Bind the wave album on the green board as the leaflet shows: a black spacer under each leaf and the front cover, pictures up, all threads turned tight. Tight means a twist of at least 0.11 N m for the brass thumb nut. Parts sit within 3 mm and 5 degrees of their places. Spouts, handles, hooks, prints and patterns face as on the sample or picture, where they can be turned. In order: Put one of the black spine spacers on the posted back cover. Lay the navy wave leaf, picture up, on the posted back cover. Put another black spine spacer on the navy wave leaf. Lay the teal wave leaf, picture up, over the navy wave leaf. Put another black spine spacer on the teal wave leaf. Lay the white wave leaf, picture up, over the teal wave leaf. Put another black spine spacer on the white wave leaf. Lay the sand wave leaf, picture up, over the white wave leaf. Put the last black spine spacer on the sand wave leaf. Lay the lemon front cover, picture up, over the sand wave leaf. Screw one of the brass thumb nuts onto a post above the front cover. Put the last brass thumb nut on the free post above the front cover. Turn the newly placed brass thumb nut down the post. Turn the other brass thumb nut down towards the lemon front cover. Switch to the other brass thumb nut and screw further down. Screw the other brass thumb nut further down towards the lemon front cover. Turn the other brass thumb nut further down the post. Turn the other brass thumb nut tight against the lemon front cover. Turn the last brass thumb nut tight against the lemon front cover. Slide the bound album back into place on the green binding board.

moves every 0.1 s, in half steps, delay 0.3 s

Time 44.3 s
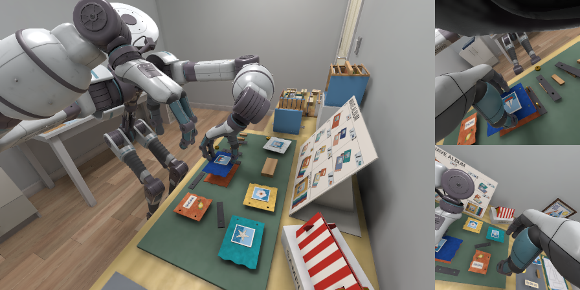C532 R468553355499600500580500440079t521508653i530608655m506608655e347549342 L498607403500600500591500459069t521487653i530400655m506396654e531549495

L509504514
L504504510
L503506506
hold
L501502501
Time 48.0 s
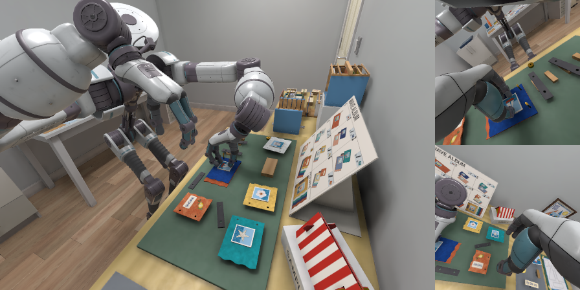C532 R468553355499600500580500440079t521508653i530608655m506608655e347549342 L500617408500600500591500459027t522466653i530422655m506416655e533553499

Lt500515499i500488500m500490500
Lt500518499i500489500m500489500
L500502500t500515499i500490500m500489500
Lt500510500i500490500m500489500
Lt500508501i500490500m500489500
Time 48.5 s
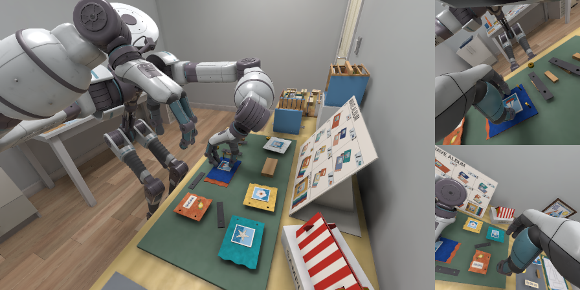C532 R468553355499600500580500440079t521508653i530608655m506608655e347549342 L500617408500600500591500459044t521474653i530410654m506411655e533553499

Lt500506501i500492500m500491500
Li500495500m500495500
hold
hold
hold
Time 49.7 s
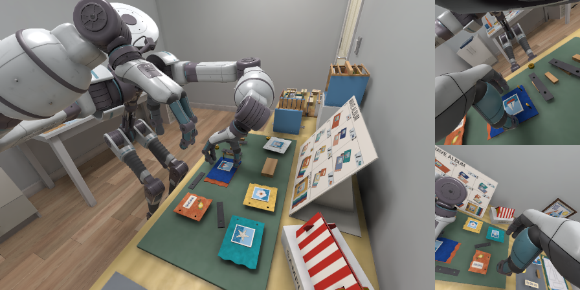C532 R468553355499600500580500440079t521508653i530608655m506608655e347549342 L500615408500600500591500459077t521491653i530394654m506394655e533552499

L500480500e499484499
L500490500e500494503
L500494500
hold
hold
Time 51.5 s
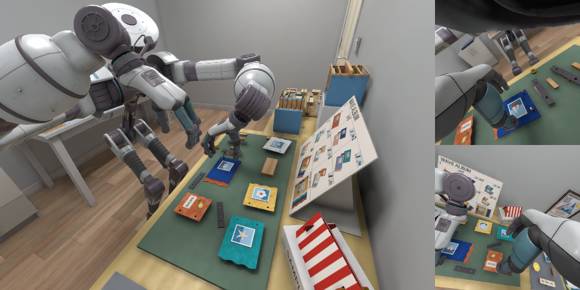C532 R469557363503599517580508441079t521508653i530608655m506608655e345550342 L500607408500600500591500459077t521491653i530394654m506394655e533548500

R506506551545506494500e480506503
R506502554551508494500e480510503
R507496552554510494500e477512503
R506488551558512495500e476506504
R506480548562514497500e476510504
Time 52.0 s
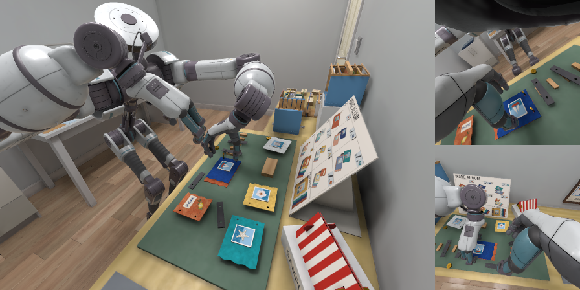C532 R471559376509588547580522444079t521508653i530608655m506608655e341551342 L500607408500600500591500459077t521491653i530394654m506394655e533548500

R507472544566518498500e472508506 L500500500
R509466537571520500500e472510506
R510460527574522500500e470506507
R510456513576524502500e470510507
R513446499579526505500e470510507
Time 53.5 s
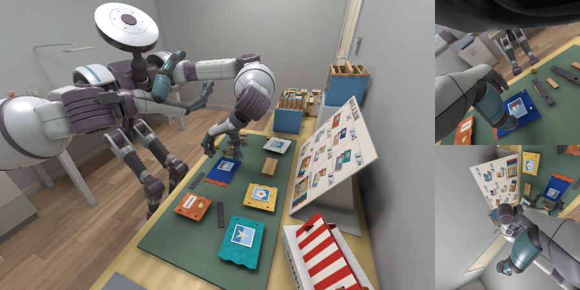C532 R482524381560442555555580524079t521508653i530608655m506608655e322557347 L500607408500600500591500459077t521491653i530394654m506394655e533548500

R501516422582524519500e477500509
R498536428582524522500e484500507
R493550434582524522500e479498507
R491570443582522525500e482504507
R487582451585522528500e482498507
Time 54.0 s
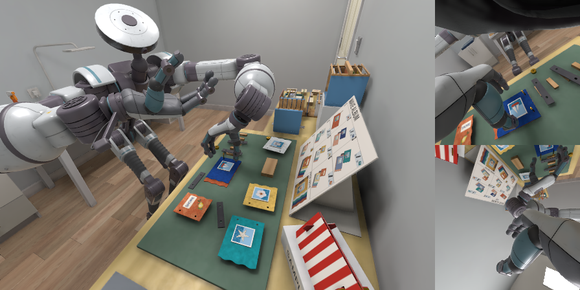C532 R485521359575435491555554564079t521508653i530608655m506608655e317557349 L500607408500600500591500459077t521491653i530394654m506394655e533548500

R480596461584522529500e483502509
R476592473578522529500e484500507
R474598486578520532500
R469598495578522532500
R466594500578524532500
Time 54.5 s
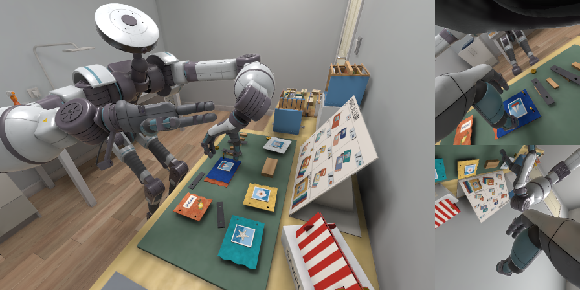C532 R483540343579479443561515578079t522508653i530608655m506608655e312558350 L500607408500600500591500459077t521491653i530394654m506394655e533549500

R465582502577526534500
R466566503575530532500
R469548503571532531500
R473532502564532527500e524488490
R476516499557534525500e525486489
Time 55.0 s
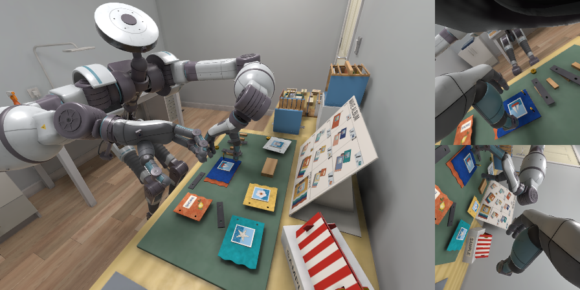C532 R475566340563544436575485564079t522508653i530608655m506608655e310557351 L500607408500600500591500459077t521491653i530394654m506394655e533548500

R479502499550534521500e524486490
R480496497545532520500e524488490
R483490497540532517500
R484488499534530517500
R487486501530528515500
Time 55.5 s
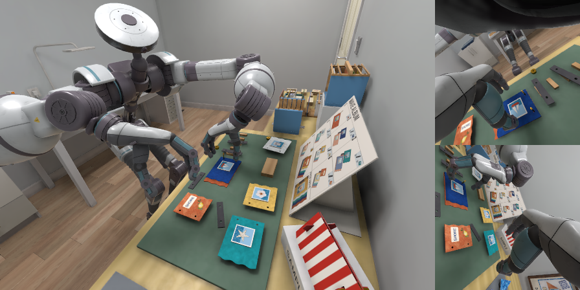C532 R467576341532586459593479529079t522508653i530608655m506608655e315555349 L500607408500600500591500459077t521491653i530394654m506394655e533548500

R489484503528526514500
R489484503524524513500
R489484500520520511500e514486494
R490486501517518508500e511484497
R492486503514516508500
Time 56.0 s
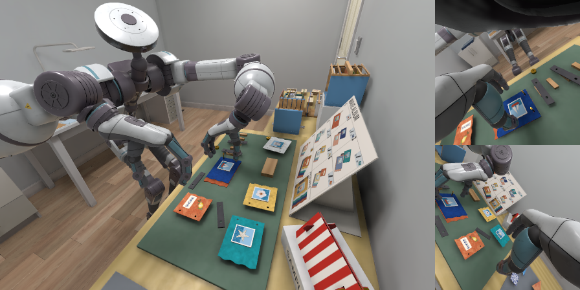C532 R462574342511598483599488499079t522508653i530608655m506608655e320553347 L500607408500600500591500459077t521491653i530394654m506394655e533548500

R493488504511512506500
R494492503509508506500
R497494500507506504500
hold
R500500500
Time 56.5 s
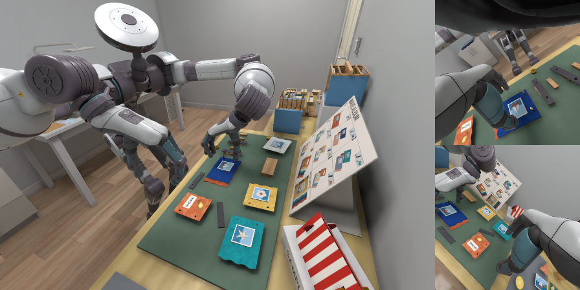C532 R459570343502600497599498483079t522508653i530608655m506608655e323550346 L500607408500600500591500459077t521491653i530394654m506394655e533548500

hold
hold
hold
R503504506500496500500i500501500 L503496503500496500500
R504510513500490500500t500504500i500499500m500498500 L509492508500488500500
R507522527500478500500t500501500i500500499m500499500 L516482518500478500500
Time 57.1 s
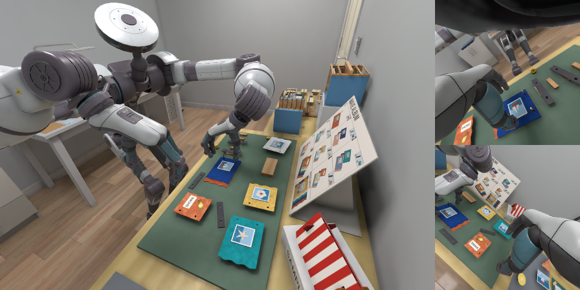C532 R459570343500600500598500480079t522508653i530608655m506608655e324550346 L500607408500600500591500459077t521491653i530394654m506394655e533548500

R512532540500466500500t500502500 L523476525500466500500e520486556
R519544555500454500500t500499500i500499500 L531466534500454500500e524476578
R523554565503444500500i500499500 L538460541499444501500e527476600
R524562572503438500500 L541454546499438501500e526480610
R524564575503436500500 L543452548499434501500e520474616
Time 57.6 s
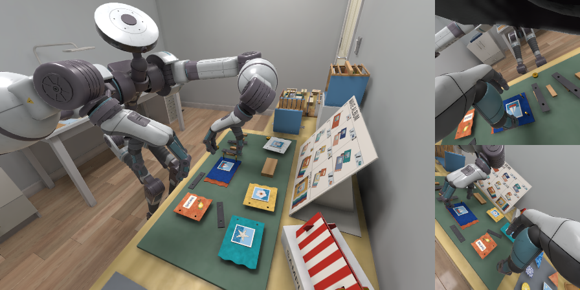C532 R460575349500600499600500498077t522510653i530607654m506607655e325551346 L503603411501600500597499476077t521491653i530394654m506394655e536547506

R523564576501434501500 L544454549500434500500e515474619
R523562576501434501500e559524486 L546456548499434501500e505472617
R524560572503436500500e564522487 L543460548499434501500e502476615
R524552566503442500500e564518490 L544458546499434501500e496468615
R517550559501450501500e564522493 L541468549500434500500
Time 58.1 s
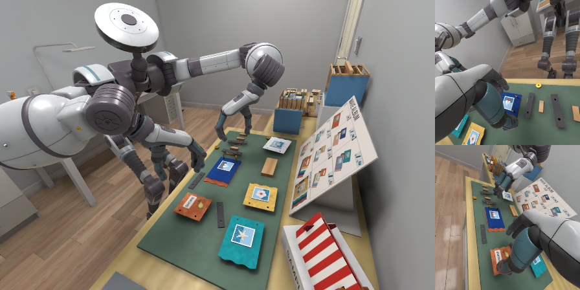C532 R466590368500600499586501551077t522510653i530606654m506607655e334555343 L513592423501600500595499531077t521491653i530394654m506394655e541539533

R516540549501456501500e557520494 L543468548500434500500
R513534538501466501500e547516496 L543472548500434500500
R510528530501474501500 L544474546499434501500
R507516521500482500500 L543474548499434499500
R503510514500488500500 L543478548499434499500
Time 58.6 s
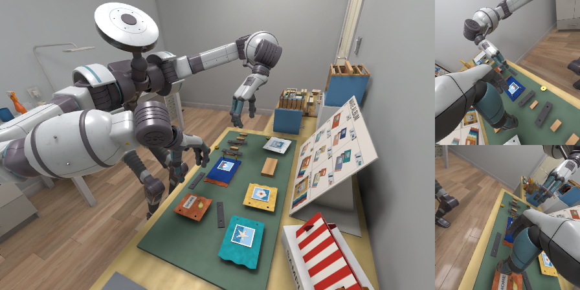C532 R471603383500600500554500584077t522510653i530606654m506607655e349561341 L524583436500600501561499579077t521491653i530394654m506394655e539532561

R501504507 L543480548499434499500e478500574
L543484548500434500500e483520565
L544484546500434500500e483518559
L544484546500434500500e486522548
L543482548499434499500e486518540
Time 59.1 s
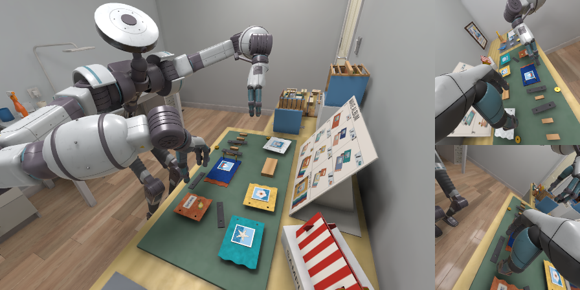C532 R472606387500600500544500590077t522510653i530606654m506607655e355563341 L534577448500600500507500600077t521491653i530394654m506394655e533529583

L541482546500434497500
L540482545501438499500
L538484541501442499500e496510516
L533488535501448499500
L528492531501456499500
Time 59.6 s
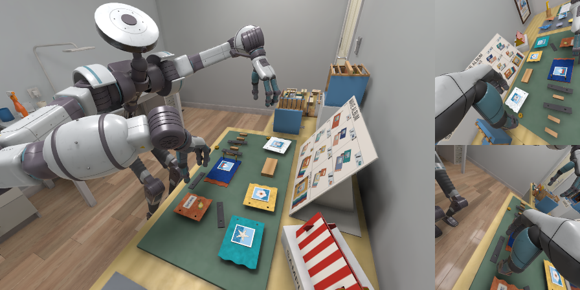C532 R472607387500600500544500590077t522510653i530606654m506607655e355563341 L545573460500600499451501587077t521491653i530394654m506394655e529533596

L523492525503464500500
L517494520503472500500
L511496511501482499500
L507498507501488499500
hold
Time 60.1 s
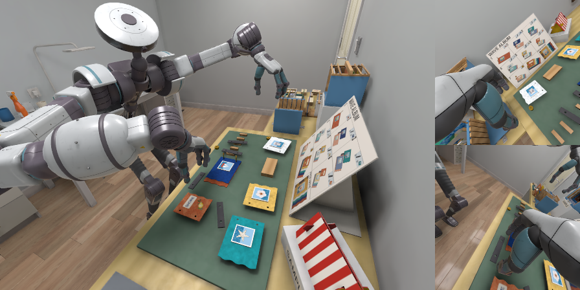C532 R472607387500600500544500590077t522510653i530606654m506607655e355563341 L552570469500600499421500562077t521491653i530394654m506394655e528534599

hold
hold
R500508506
R501516513
R502528518
R502534518500502500500
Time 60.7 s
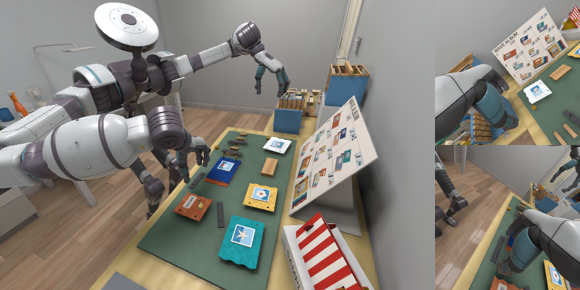C532 R472607387500600500544500590077t522510653i530606654m506607655e355563341 L553570470500600500417500556077t521491653i530394654m506394655e528534598

R500536514
R500532508
R500528503 L500500500
R500522500
R500516500
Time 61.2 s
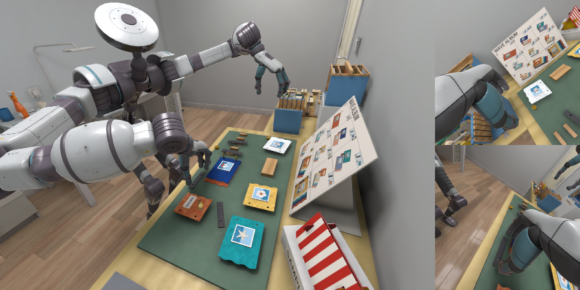C532 R472613391500600500545500589077t522510653i530606654m506607655e356566341 L554570470500600500417500556077t521491653i530394654m506394655e528534598

R500510500
hold
R499504499
hold
Ri500501501
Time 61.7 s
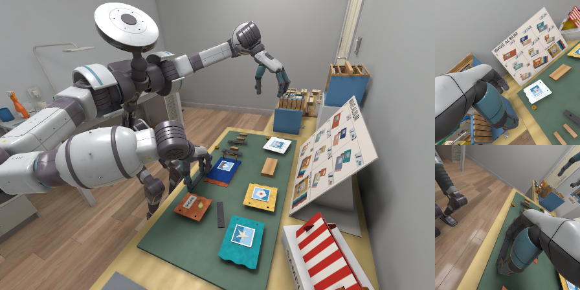C532 R472618392500600500545500589077t522509653i530606654m506607654e356568341 L553570470500600500417500556077t521491653i530394654m506394655e528534598

Rt500501500i500497501m500498500
Rt500505500i500494500m500495500
Rt500508500i500490500m500491500
Rt500511500i500489500m500490500
Rt500499500i500488500m500489500
Rt500503500i500498500m500502500
Rt501508500i500497500m500504500
Rt501513499i500496499m500503499
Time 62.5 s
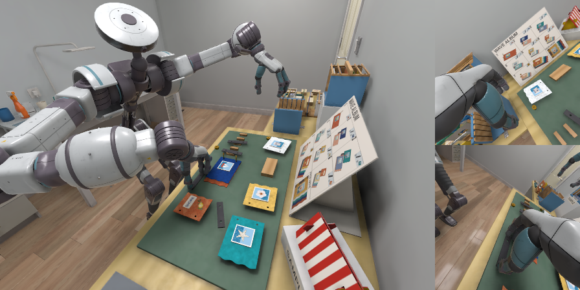C532 R472618391500600500545500589068t521512653i530602655m506599654e355568341 L554570470500600500417500556077t521491653i530394654m506394655e528534598

hold
hold
R500504503
hold
hold
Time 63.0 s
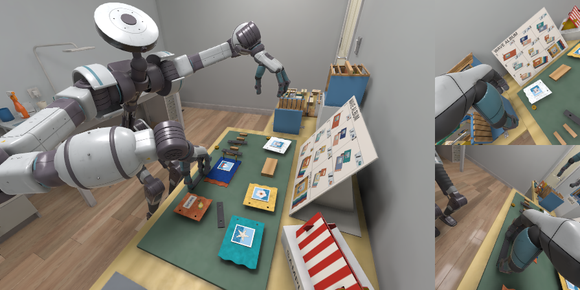C532 R472618391500600500545500589065t521514653i530601655m506598654e355568341 L553570470500600500417500556077t521491653i530394654m506394655e528534598

R500502503
R500498503
R501490501
R500482500e501486499
R500472500
R500466500
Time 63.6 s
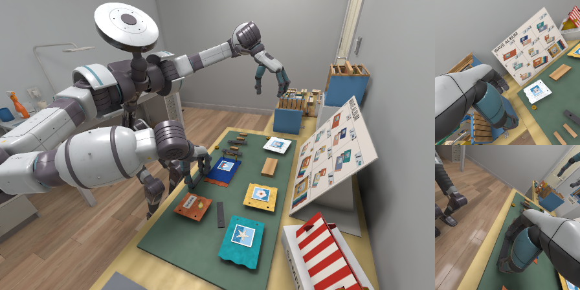C532 R472618392500600500545500589064t521515653i530602655m506598654e356568341 L554570470500600500417500556077t521491653i530394654m506394655e528534598

R500464500
R500466500
R500474500
R501482499
R501492499
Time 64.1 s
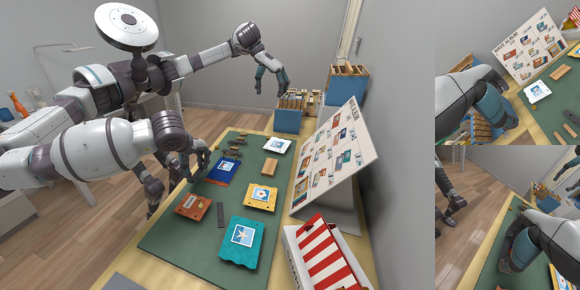C532 R472610392500600500545500589064t521515653i530602655m506598654e356565341 L554570470500600500417500556077t521491653i530394654m506394655e528534598

hold
hold
R501498501500504500500
R504496504500508500500
R510494507500516500500
R516492510500522500500e496488499
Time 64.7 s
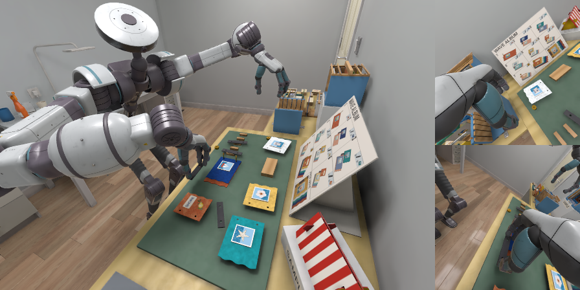C532 R472607391500600500545500589064t521515653i530602655m506598654e356564341 L554570470500600500417500556077t521491653i530394654m506394655e528534598

R521490515500532500500
R527488518499540499500
R531488522499548499500
R535490524499556499500
R540492525499560499500e514478500
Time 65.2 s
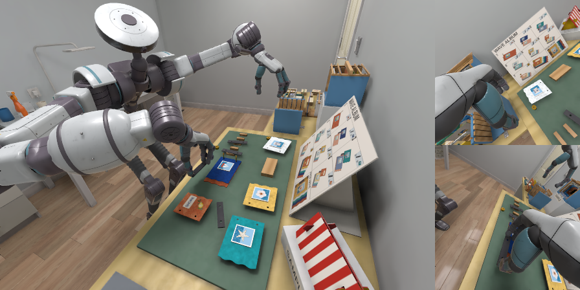C532 R475605394500600500559500581064t521515653i530602655m506598654e356562341 L554570470500600500417500556077t521491653i530394654m506394655e528534598

R541494527499560499500e523476500
R541496527497560497500
R540500528497560497500
R540500528497560497500
R538502527497558497500
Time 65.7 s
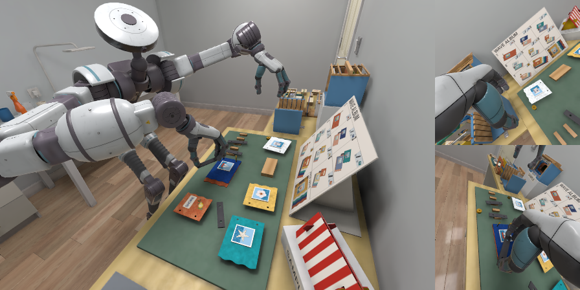C532 R484603400499600500589501545064t521515653i530602655m506598654e359557341 L554570470500600500417500556077t521491653i530394654m506394655e528533598

R535504524497554497500e565492505
R534506522496550499500e568492505
R531504520497544500500e568492508
R527504518499538499500
R521504515499532499500
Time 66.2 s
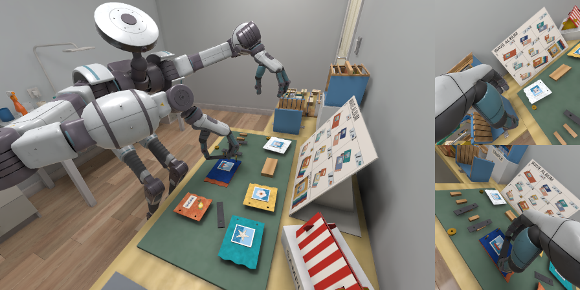C532 R494603407500600501600500497064t521515653i530602655m506598654e372555341 L554570470500600500417500556077t521491653i530394654m506394655e528534598

R517506514497528500500
R516504510497522500500
R511504508497516500500
R507502504499512499500
R503502503
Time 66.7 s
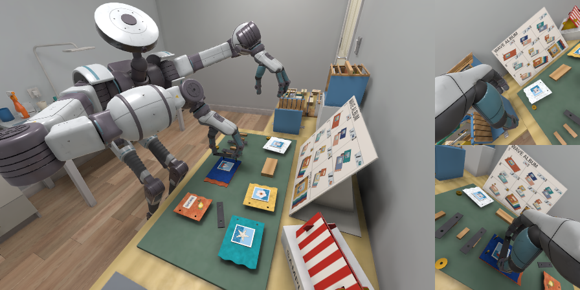C532 R500604411500600501594500465064t521515653i530602655m506598654e387555344 L553570470500600500417500556077t521491653i530394654m506394655e528534598

R501500501500502500500
hold
hold
hold
hold
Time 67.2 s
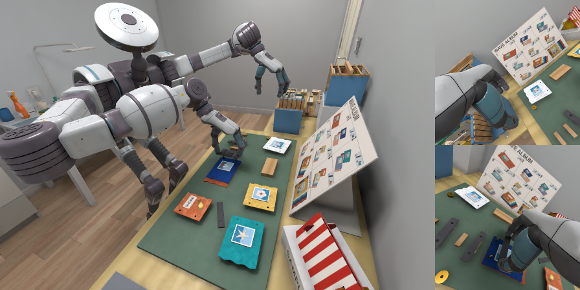C532 R502605413500600500590500456064t521515653i530602655m506598654e392555345 L553570470500600500417500556077t521491653i530394654m506394655e528534598

hold
R501502507500502500500
R504504513
R506506520e521496507
R507508521499502501500
R506506520
R506506517500502500500
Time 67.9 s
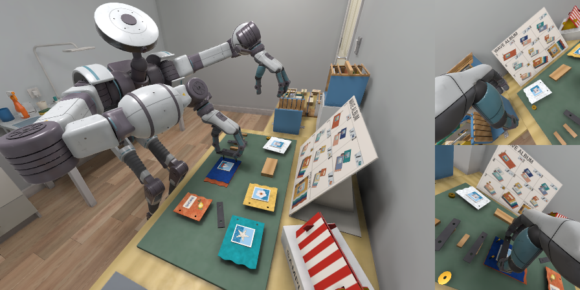C532 R502605414500600500590500455064t521515653i530602655m506598654e394555346 L553570470500600500417500556077t521491653i530394654m506394655e528534598

R503506511
R501508510
hold
R501504504
hold
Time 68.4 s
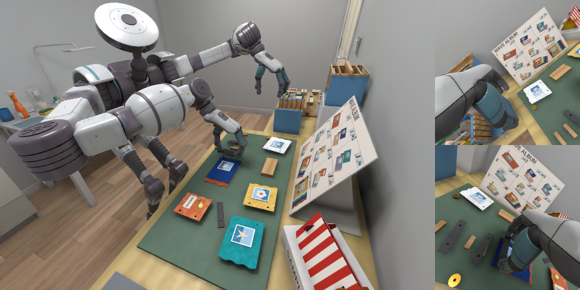C532 R503607419500600500589500454064t521515653i530602655m506598654e399555347 L554570470500600500417500556077t521491653i530394654m506394655e528534598

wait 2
R499502499
R500504497
R501506496
hold
R501506499
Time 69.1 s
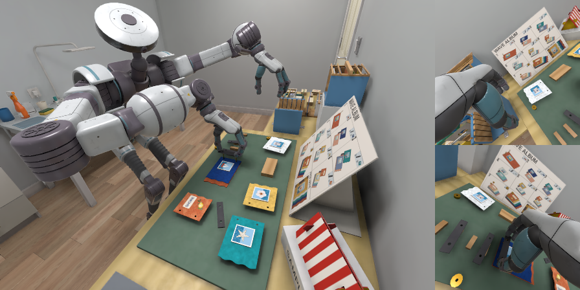C532 R504608419500600500589500454064t521515653i530602655m506598654e399556348 L554570470500600500417500556077t521491653i530394654m506394655e528534598

R503508497
hold
R500508497
R499510499
R499512499
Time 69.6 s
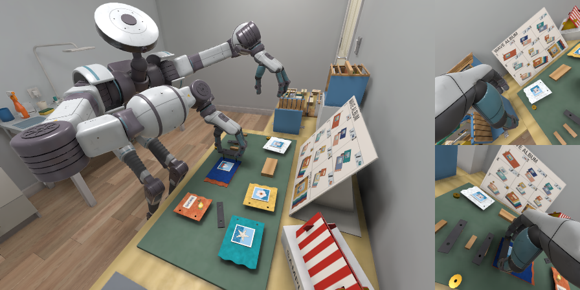C532 R504609419500600500589500454064t521515653i530602655m506598654e399557348 L553570470500600500417500556077t521491653i530394654m506394655e528534598

hold
hold
R500506500
R501500499
R501498499
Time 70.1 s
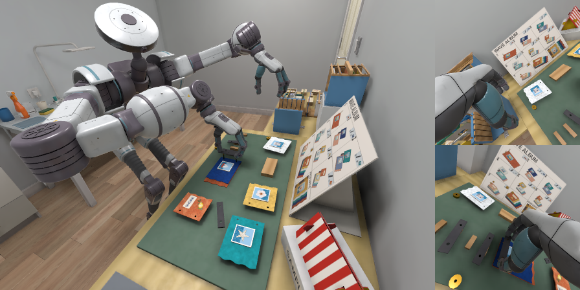C532 R504609419500600500589500454064t521515653i530602654m506598654e399557347 L553570470500600500417500556077t521491653i530394654m506394655e528534598

R503498497
hold
R503500497
hold
R501504499
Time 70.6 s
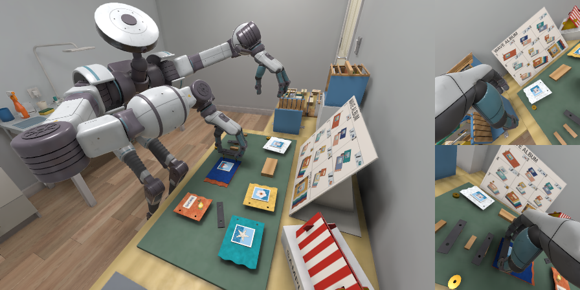C532 R504608419500600500589500454064t521516653i530602655m506598654e399557348 L554570470500600500417500556077t521491653i530394654m506394655e528534598

R501504501
R501504501
hold
R499502501
R499504501e500494500
